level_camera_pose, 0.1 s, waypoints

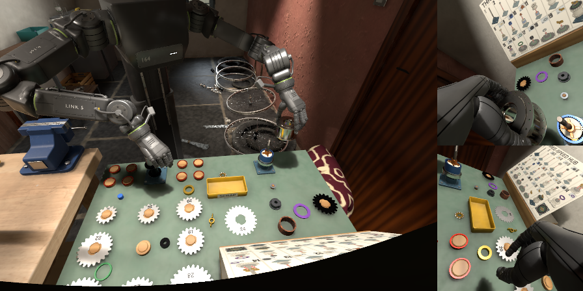R -172 473 450, 8 99 10, 78 -1 -62, 10, tips 13 23 105, 13 55 105, 5 37 62, -9 34 55, -18 33 50. L 230 398 556, 1 100 0, -60 0 80, 63, tips 12 -1 105, 18 -82 106, 3 -72 105, -11 -75 102, -23 -74 92. Base. Camera 1404, 0 66 75, 100 0 0
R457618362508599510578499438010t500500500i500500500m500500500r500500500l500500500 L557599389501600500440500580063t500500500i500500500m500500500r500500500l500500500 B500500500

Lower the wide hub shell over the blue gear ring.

R457618362508599509578499438010t499501500m500500499r500500499l501500498 L548597387500600500440500580048t501471498i500516502m500513498l500499499
